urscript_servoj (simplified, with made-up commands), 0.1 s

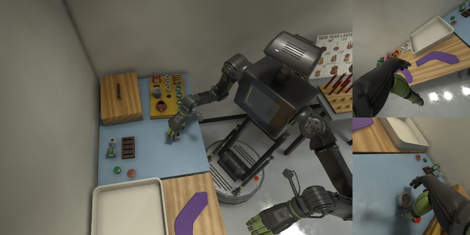R joints -10 14 6 130 16 -84 2, 374 -260 72, 1 0 -100, 100 5 1, 78, tips 15 0 125, 24 93 125, 6 93 125, -10 40 66, -22 39 59. L joints 47 69 -16 117 78 -91 17, 435 338 343, -1 1 -100, -96 29 1, 96, tips 15 12 123, 21 -106 124, 4 -106 125, -13 -107 122, -28 -104 102. Torso joints 460. Base. Camera 773 257 1236, -33 -43 -84, -80 60 0
right: servoj([-0.1683, 0.2433, 0.1094, 2.2776, 0.2727, -1.4585, 0.0363])
right: rq_move(48)
right: set_thumb([0.015, 0.000, 0.125])
right: set_index([0.024, 0.093, 0.125])
right: set_middle([0.006, 0.093, 0.125])
right: set_ring([-0.010, 0.040, 0.066])
right: set_little([-0.022, 0.039, 0.059])
left: servoj([0.8176, 1.1993, -0.2799, 2.0360, 1.3577, -1.5893, 0.3039])
left: rq_move(0)
left: set_thumb([0.015, 0.012, 0.123])
left: set_index([0.021, -0.106, 0.124])
left: set_middle([0.004, -0.106, 0.125])
left: set_ring([-0.013, -0.107, 0.122])
left: set_little([-0.028, -0.104, 0.102])
set_torso([0.460])
set_base([0.000, 0.000, 0.0000])

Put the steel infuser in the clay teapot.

right: servoj([-0.1788, 0.2400, 0.1065, 2.2622, 0.2682, -1.4327, 0.0317])
right: rq_move(65)
right: set_thumb([0.015, 0.004, 0.124])
right: set_index([0.024, 0.086, 0.125])
right: set_middle([0.006, 0.088, 0.125])
right: set_little([-0.021, 0.039, 0.059])
set_base([0.000, 0.000, 0.0001])
